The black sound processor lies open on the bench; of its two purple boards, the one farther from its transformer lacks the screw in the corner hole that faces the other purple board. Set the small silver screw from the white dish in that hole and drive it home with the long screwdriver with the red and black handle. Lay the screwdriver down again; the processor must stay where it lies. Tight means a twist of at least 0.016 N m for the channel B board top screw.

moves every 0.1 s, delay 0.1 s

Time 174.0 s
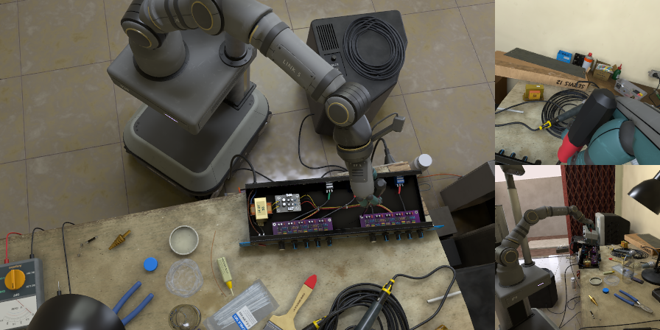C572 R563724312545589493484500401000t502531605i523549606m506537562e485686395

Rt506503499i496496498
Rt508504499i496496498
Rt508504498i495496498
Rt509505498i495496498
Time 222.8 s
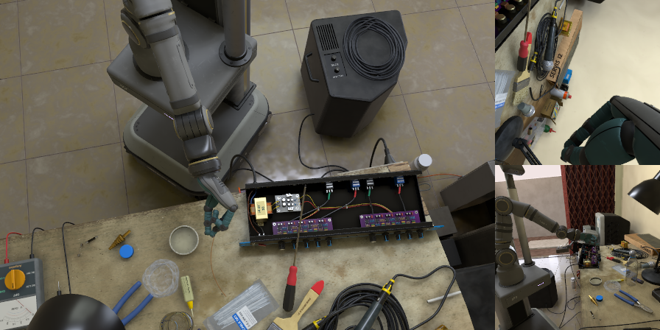C572 R483728294467548419588484454000t512533604i515542605m506537557e450666405

Rt500503498
Ri500497499
hold
hold
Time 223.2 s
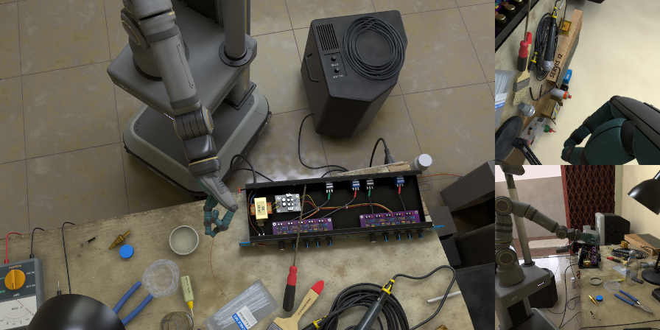C572 R483728294467548419588484454000t512533604i515542605m506537557e450666405

hold
hold
hold
hold
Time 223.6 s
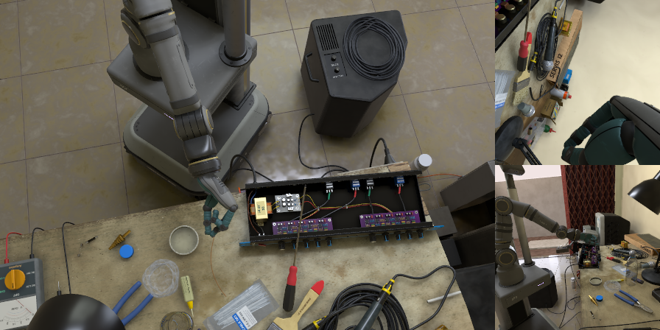C572 R483728294467548419587484454000t512533603i515542605m506537557e450666405

hold
hold
R495504496502497500500t500501500i500499500
R491510492504493501500t500494501i499507501m500500502
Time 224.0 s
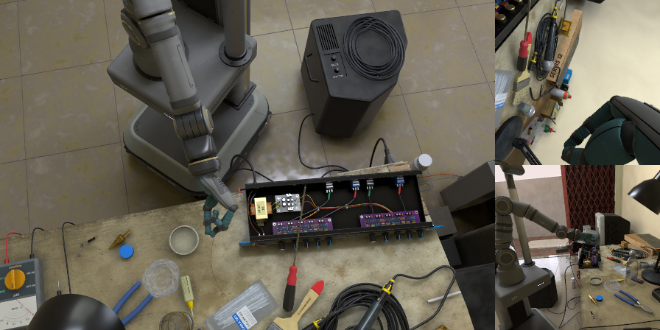C572 R483728294467548419588484455000t512533603i515542605m506537557e450666405

R485518487507488502500t500485501i498517501m500500504
R481524484509485502500t500483501i498520500m500500505
R477528482511483502500i499516499
R475532481513481503500
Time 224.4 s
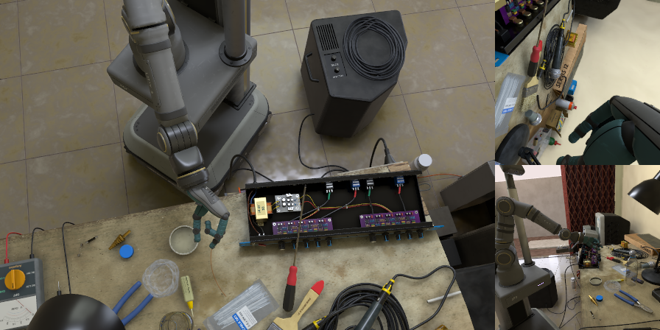C572 R479734289476553419593488465015t512519605i513558606m506537562e449667400

R474534480514480503500
R474535480514479503500
R474536479515479503500t501500500i500499500
R474536479514479503500
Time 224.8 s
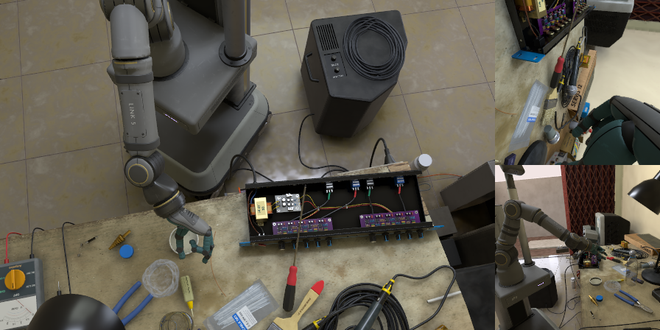C572 R472744283490563423598494482023t512515605i513564606m506537563e447671388

R476537478514479503500
R480539477513479503500
R487539477512481503500
R495539477511483503500
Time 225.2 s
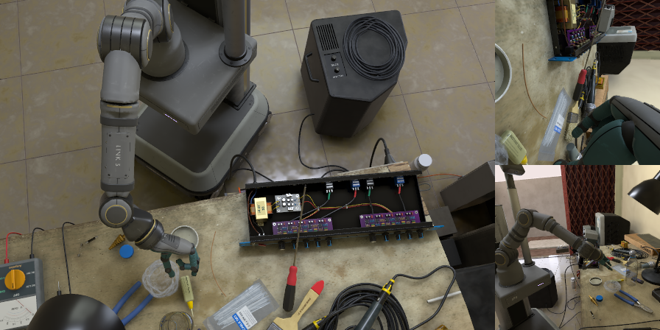C572 R465758275507575434600499509022t513515605i513562606m506537563e445682372

R499533480508487502500
R502526485506490502500
R501516490
hold
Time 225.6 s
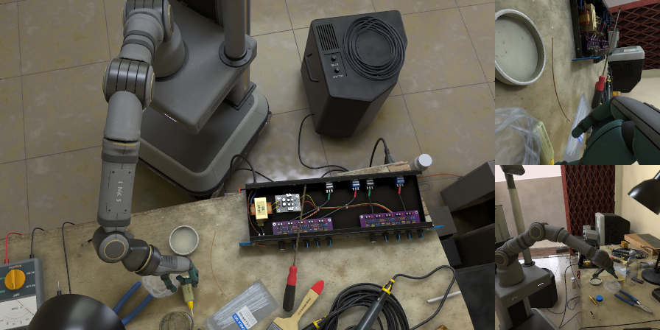C572 R465769269514582444597500523022t513515605i513562606m506537563e443698360

R500502498500499500500
hold
hold
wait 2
R500504498t500502500i500497500
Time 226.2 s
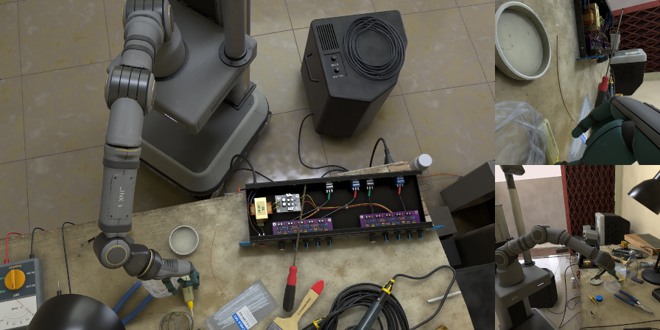C572 R465770268514582445597500525022t513515605i513562606m506537563e443702358

R501509496t500505499i500495499
R502514496t501516497i502484496m500500498
R502516497t500504499i500496499m499500500
R501514498t499498501i499503501
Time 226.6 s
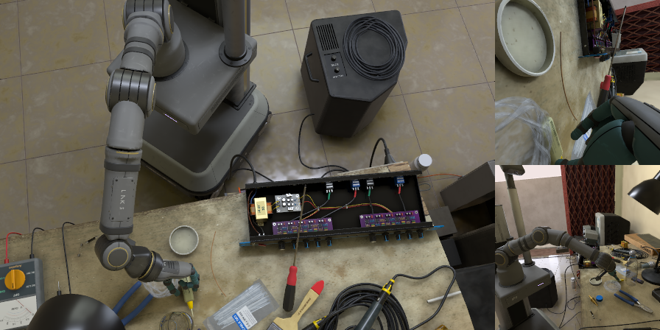C572 R465772268514582445597500525017t513518604i513559605m506537563e443704357

R500513499m500500501
hold
Rt500498500i500502500
hold
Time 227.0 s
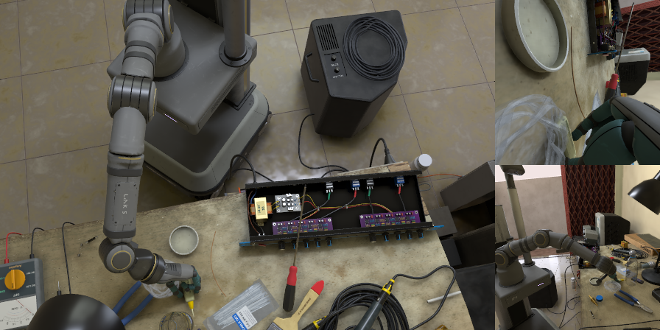C572 R466777267514582445597500525015t512520605i513558605m505537563e443707356

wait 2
Rt501500500
Rt501505500i500495500
hold
Rt501505500i500495500
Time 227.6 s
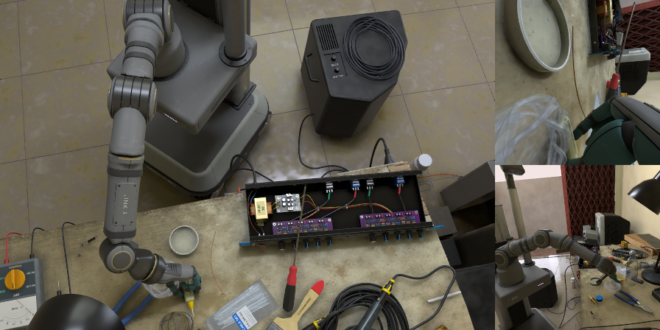C572 R466777267514582444597500525016t512520604i513559605m506537563e443707356

Rt500504500i500495500
Rt500501499i500497499
Rt501506498i501493498m500500498
Rt501508498i501491498m500500497
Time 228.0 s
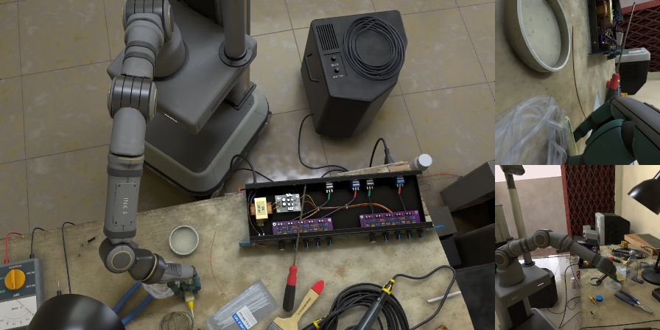C572 R466777267514582444597500525010t513523605i513555606m506537563e443707356

hold
Rm500500497
Rm500500497
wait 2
R503495501m500500497
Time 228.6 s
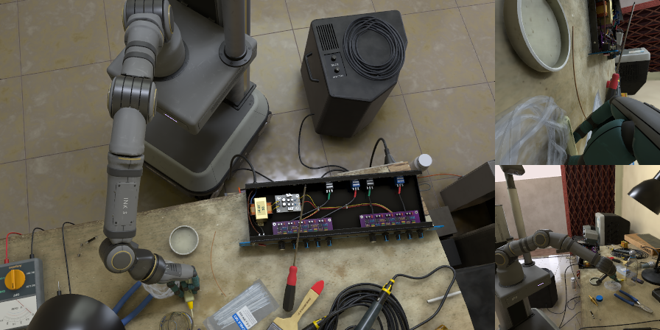C572 R466777267514582444597500525009t513523604i513553606m506537558e443707356

R508489503
R516485506500499500500
R522485510500498500500
R529489515500496500500
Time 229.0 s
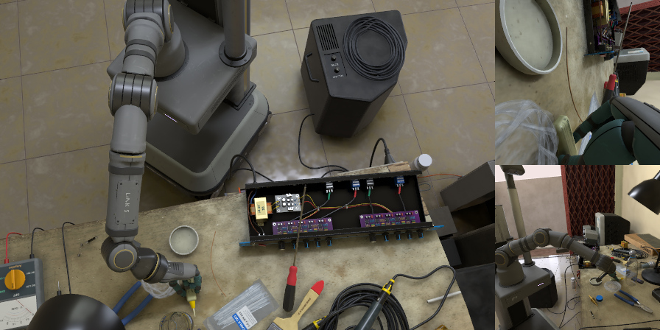C572 R468775267514582445597500525009t513523604i513553606m506537555e444705356

R533494519500495500500
R535498521500494500500
R533501520500495500500
R525505516500496500500
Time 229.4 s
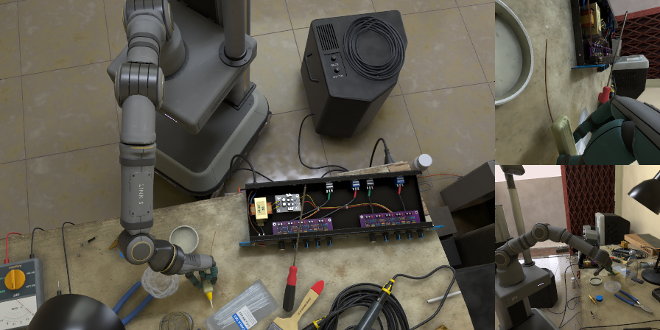C572 R478773273517582445596500529009t513523604i513553606m506537555e449700359

R515510510
R507512505
R502512502
R500508501
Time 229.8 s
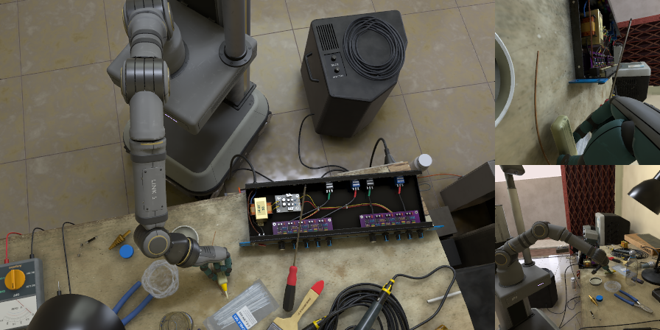C572 R485775277518582446595500533009t513523604i513553606m506537555e451698360

hold
hold
hold
hold
